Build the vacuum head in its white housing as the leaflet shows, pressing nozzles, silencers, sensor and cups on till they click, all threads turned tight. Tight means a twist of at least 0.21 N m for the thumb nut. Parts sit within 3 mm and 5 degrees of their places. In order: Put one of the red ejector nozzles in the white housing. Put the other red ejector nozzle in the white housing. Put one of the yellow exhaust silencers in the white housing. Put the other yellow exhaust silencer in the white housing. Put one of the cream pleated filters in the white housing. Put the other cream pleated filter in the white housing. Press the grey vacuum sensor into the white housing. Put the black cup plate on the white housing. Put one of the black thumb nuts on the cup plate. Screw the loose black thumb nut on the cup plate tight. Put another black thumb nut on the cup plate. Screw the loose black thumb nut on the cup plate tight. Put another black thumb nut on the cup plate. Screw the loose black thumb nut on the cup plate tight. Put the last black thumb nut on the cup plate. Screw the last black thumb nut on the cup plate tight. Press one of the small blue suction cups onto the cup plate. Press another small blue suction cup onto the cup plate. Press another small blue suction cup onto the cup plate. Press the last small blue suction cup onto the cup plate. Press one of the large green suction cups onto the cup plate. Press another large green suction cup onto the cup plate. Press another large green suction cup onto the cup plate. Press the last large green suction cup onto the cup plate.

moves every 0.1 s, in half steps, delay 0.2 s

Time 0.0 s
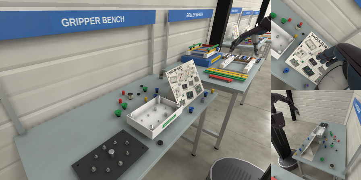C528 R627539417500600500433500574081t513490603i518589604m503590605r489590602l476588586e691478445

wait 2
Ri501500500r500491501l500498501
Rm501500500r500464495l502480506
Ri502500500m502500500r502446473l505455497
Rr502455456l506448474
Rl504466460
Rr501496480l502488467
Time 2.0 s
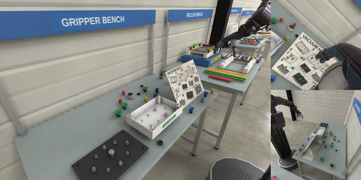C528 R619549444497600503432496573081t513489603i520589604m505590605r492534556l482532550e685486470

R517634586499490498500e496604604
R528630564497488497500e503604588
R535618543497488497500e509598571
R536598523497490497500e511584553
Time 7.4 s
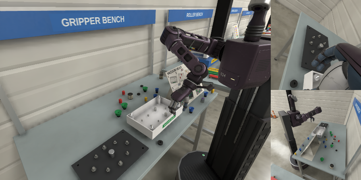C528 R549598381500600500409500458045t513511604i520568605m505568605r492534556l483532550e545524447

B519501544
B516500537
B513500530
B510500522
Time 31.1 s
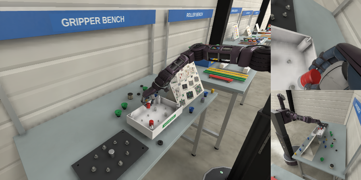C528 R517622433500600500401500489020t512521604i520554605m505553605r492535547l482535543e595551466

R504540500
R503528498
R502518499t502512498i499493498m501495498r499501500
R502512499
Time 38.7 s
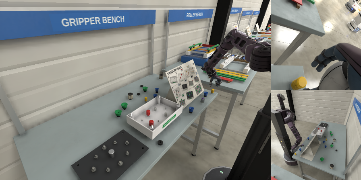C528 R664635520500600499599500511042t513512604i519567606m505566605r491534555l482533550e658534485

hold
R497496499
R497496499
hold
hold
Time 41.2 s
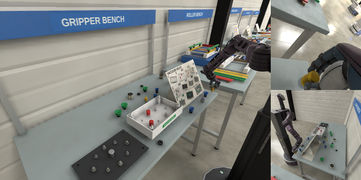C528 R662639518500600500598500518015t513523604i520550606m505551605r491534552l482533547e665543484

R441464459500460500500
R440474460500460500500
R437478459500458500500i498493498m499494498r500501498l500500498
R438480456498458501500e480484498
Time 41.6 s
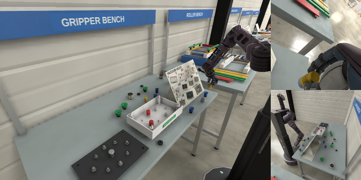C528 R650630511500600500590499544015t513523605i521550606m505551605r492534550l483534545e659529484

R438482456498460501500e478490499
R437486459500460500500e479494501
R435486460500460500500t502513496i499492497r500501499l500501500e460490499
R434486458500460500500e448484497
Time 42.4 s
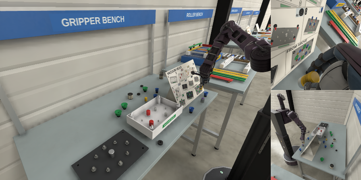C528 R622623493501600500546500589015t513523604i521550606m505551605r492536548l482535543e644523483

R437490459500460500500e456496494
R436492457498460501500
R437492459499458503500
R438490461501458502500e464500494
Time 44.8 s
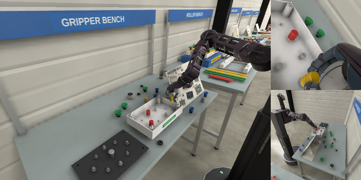C528 R554617442500600501405500530015t513523604i521550606m505551605r492536548l482535543e614534478

R455508450501460502500
R454508449499458503500
R455508450498458501500
R455508450500460500500
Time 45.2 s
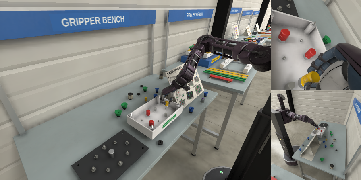C528 R543619431500600500400500497015t513523604i521550606m505551605r492536548l482535543e607542475

R456508452500462500500
R462506458501466502500
R471504469499472503500
R484500482499484503500
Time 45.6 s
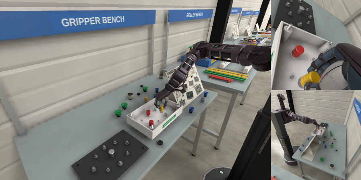C528 R535620422501600500404501473015t513523604i521550606m505551605r492536548l482535543e602549473

hold
R502498499500500500500
hold
R502500499
R501512497
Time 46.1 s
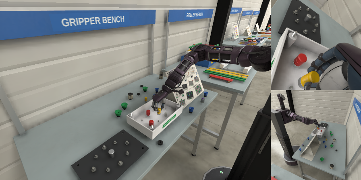C528 R532621419500600500407499463015t513523604i521550606m505551605r492536548l482535543e600553470

R501534497
R499546498
R499544498
R501536497
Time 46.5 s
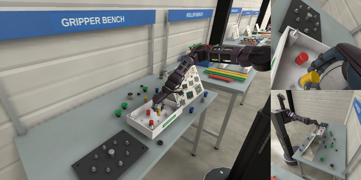C528 R532624419500600500407500463015t513523604i521550606m505551605r492536548l482535543e599554470

R502524499
R502516499
R502512499
R503510498
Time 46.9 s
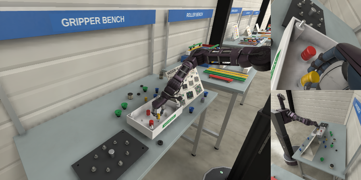C528 R531632419500600500407500463015t513523604i521550606m505551605r492536548l482535543e598558468

hold
hold
hold
R502498499
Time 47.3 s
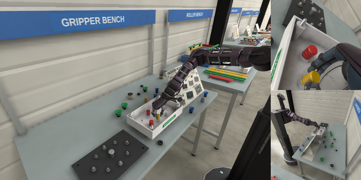C528 R532632419499600500407499464015t513523604i521550606m505551605r492536548l482535543e598559468

R502486499
R502470499
R502456499t500513497m501495498r500501499
R503468498
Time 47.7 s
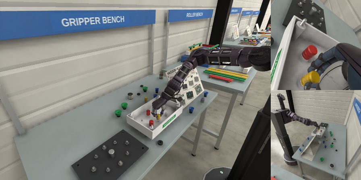C528 R532632419500600500407500464015t513523604i521550606m505551605r492536548l482535543e598558468

hold
R501498497t501511497i498493498m500495498
Rt501510498i498494498m500496498
hold
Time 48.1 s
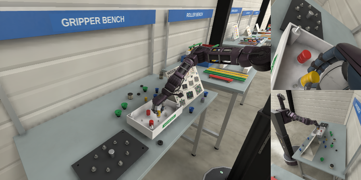C528 R532626419500600500407499464015t512523605i521550606m506551605r492537547l482535543e599555469

R502506499
R502520499t502511497
R502526499
R502520499
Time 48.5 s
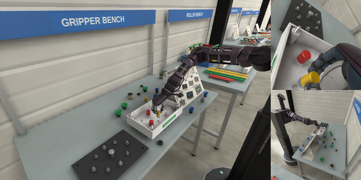C528 R532626419500600500407499463016t512522605i520550606m506551605r492537547l482535543e599556469

R502514499
R503514498
R503514498t502512497m499495498
R501514497i499493498
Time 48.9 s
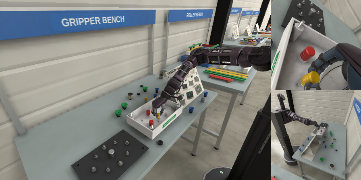C528 R532631419500600500407500464016t513523605i520550606m506551605r492537547l482535543e598558469

R499508498
R502504499
R502500499
Rt501513497
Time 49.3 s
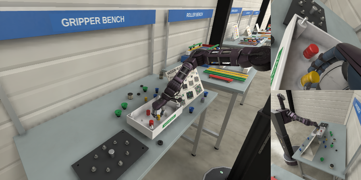C528 R532634419500600500407500464015t513523605i520550606m505551605r492537547l482535543e598559468

hold
R501500497t502516495i498491497m500493497
R501506497t503526491i497486495m500489495r500499501
R501514497t504532486i496483493m499486493
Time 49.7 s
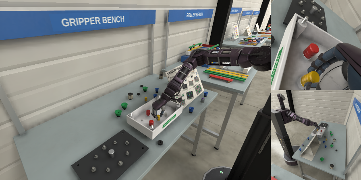C528 R532634419500600500407500464015t513523605i520550606m505551605r492537547l482535543e598559468

R502522499m499486493
R502526499t504534485i497482493m499486493r500500499
R500528500t504533485i499482492
R498524501m500485493
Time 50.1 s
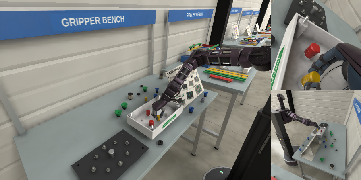C528 R532635419499600499407499464014t513523604i517550606m504550605r492536548l482535543e598561467

R498516501
R500506500
R501498502
R501494502502500499500
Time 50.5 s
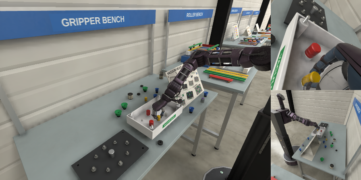C528 R532635419499600499407499463015t513522605i515549605m507549604r492536547l482535543e598561467

R501494502
hold
hold
Rt501519495i501490497m498493497
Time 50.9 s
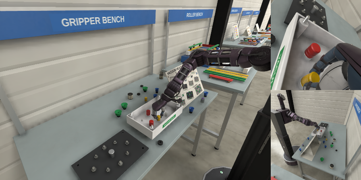C528 R532635419500600500407500463015t514522605i515549605m507549605r492536547l482535543e598560468

R501492502t500499500i500499500m500499500
R502468503500502500500t500498500i499502500m501502500
R504444507500506500500t500496499i499503499m501504499
R514438519501518502500t500492499i499511499m501511499r500500501l500500501
R526448534500530500500t499491499i501516499m500515500r500497503l500499503
R529464543500536500500t499494500i501513500r500498505
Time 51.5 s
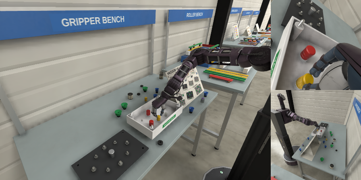C528 R532629420500600500406500465019t514519605i516551606m507552605r492536547l482535543e599557469

R527474544500538500500t499498500m499506500r500499503l500498505
R526482545500540500500i501503500m499501500r500500502
R527484544500540500500i501501500r500500502l501499503
R527486544500540500500t500501500i503501500e519476512
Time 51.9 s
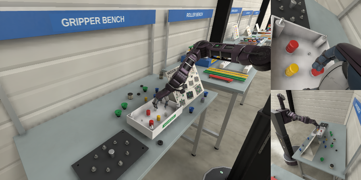C528 R537620429499600500400499492042t513512604i517565605m506566605r492534551l482533547e605545474

R527486544502540499500r500500502e522480512
R527484544502540499500r500500502l500500501
R527486544501538497500
R527486544499538498500
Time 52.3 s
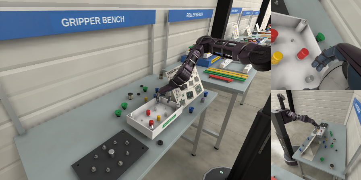C528 R542618437499600500402499517041t513512604i519566605m506566605r492534553l482532549e608541476

R526486543500538500500r500500501
R523488537502534499500
R517492527502526499500
R509494515
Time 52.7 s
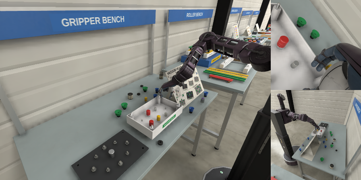C528 R548615447500600500410500544041t513513604i520566605m506566605r492533555l482532550e612536477

R504498502500504500500
hold
R501500497
hold
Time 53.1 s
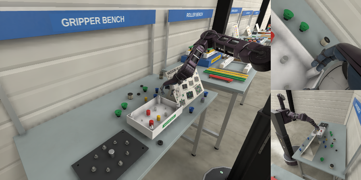C528 R550614451500600500416500554041t513513604i520566605m506566605r492533555l482532550e613534478

hold
hold
hold
R502500499
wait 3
B503499500
B511495500
R498500497 B523489500
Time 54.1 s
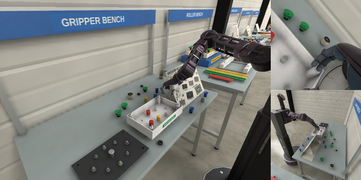C528 R550614451500600500416500554041t513513604i520566605m506566605r492533555l482532550e613534478

B535483501
B545479501
B551476501
B554475501
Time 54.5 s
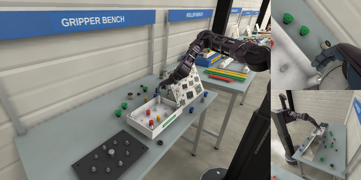C528 R541613450500600500416500554041t513513604i520566605m506566605r492533555l482532550e603535477

B555474501
B553475501
B549477501
B540481501
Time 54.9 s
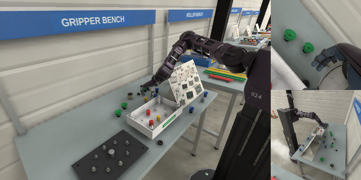C528 R514614447500600500416500554041t513513604i520566605m506566605r492533555l482532550e577534474

B530486501
B519492500
hold
hold
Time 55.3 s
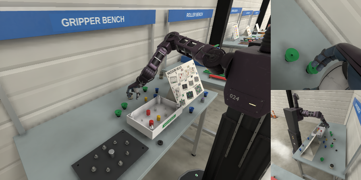C528 R493614445501600500416500554041t513513604i520566605m506566605r492533555l482532550e557534472

hold
hold
hold
hold
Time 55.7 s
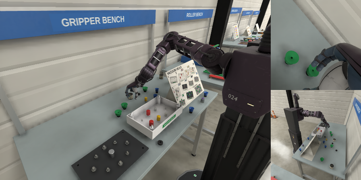C528 R493613444500600500416500554041t513513604i520566605m506566605r492533555l482532550e555534472

hold
hold
R507502507500510500500
R510508517500520500500
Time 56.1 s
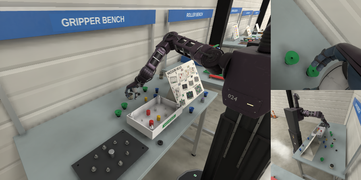C528 R492614445500600500416500554041t513513604i520566605m506566605r492533555l482532550e555534472

R514514527501528502500
R518516533501534502500
R521516534500538500500
R521514534502540499500
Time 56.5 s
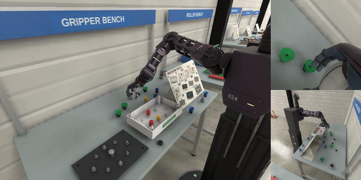C528 R494615448500600500423500563041t513513604i520566605m506566605r492533555l482532550e555534472

R520514532502538499500
R520514532500538500500
R520514532500540500500
R520514532500540500500
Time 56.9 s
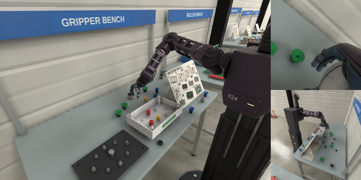C528 R499619456500600500446500584041t513513604i520566605m506566605r492533555l482532550e555536471

R520514532502540499500
R520514532502538499500
R520514532500538500500
R520514532500538500500
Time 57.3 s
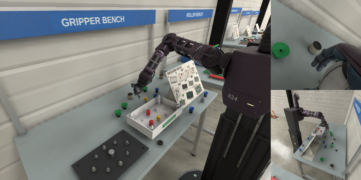C528 R502622463500600500468500595041t513513604i520566605m506566605r492533555l482532550e554537471

R522514531500538500500
R522514531502538499500
R520514532502540499500
R518514533500540500500
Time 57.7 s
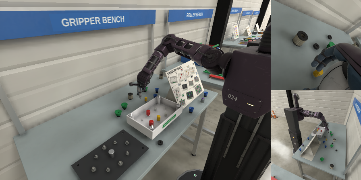C528 R507625470500600500495500600041t513513604i520566605m506566605r492533555l482532550e553538471

R520514532500540500500
R520512532500538500500
R520512532500538500500
R520514532500538500500
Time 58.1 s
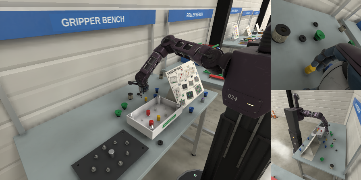C528 R511628477500600500524500597041t513513604i520566605m506566605r492533555l482532550e552539471

R522514531502538499500
R520514532502538499500
R520514532500538500500
R519514531500536500500
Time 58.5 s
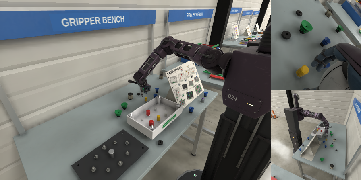C528 R515632485500600500553500585041t513513604i520566605m506566605r492533555l482532550e551542470

R517510527503532501500
R513508520503526501500
R508504509500514500500
hold
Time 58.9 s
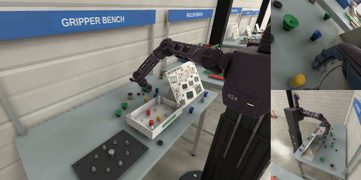C528 R518634491500600500570500571041t513513604i520566605m506566605r492533555l482532550e550544470

R502498499500500500500
hold
hold
R498520497t500505500i500495500m500495500
R497542495
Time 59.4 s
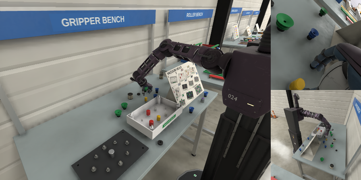C528 R519635492500600500575500566041t513513604i520566605m506566605r492533555l482532550e550544470

R497550495i500495500
R498542497t500504500i500496500m500495500
R501528497t500503500i500496500m500495500
R502516496t500503500i500496500
